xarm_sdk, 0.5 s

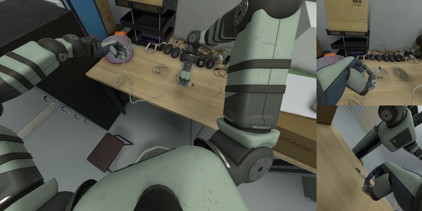R 411 -272 845, -1 1 -100, -79 62 1, 0, tips 15 33 90, 16 44 92, 5 38 53, -8 36 47. L 588 -32 951, -35 -70 -62, -89 45 -1, 0, tips 15 -31 91, 16 -43 92, 5 -36 58, -8 -35 52. Camera 116 -22 1283, 45 -16 -88, -33 -94 0
right.set_servo_cartesian([411.1, -272.0, 845.5, 179.2, 0.2, -128.1])
right.set_gripper_position(0)
right.move_thumb(14.9, 32.7, 90.4)
right.move_index(16.0, 44.3, 91.7)
right.move_middle(5.4, 37.9, 52.7)
right.move_ring(-8.2, 36.3, 47.2)
left.set_servo_cartesian([588.3, -31.9, 951.5, -178.8, -51.7, -118.0])
left.set_gripper_position(0)
left.move_thumb(14.5, -31.2, 90.9)
left.move_index(16.0, -43.1, 92.1)
left.move_middle(5.4, -36.3, 58.5)
left.move_ring(-8.2, -34.7, 52.0)

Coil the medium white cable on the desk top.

right.set_servo_cartesian([388.1, -304.8, 842.1, 179.4, 0.4, -117.8])
right.move_thumb(16.6, 47.0, 81.5)
right.move_index(18.8, 30.3, 81.8)
right.move_middle(5.4, 37.4, 53.1)
right.move_ring(-8.2, 36.0, 47.1)
left.set_servo_cartesian([586.6, -11.2, 1036.1, -173.8, -69.0, -113.6])
left.move_thumb(15.3, -36.5, 88.6)
left.move_index(17.1, -37.6, 88.7)
left.move_middle(5.3, -36.4, 58.1)
left.move_ring(-8.2, -34.7, 52.2)
